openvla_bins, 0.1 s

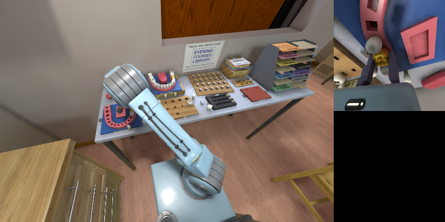R -248 -14 746, -1 66 75, -100 2 -3, 31. Base. Head -14 51. Camera 1534, 0 -63 -78

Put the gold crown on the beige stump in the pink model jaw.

128 128 128 128 128 128 89 128 128 128 128 128
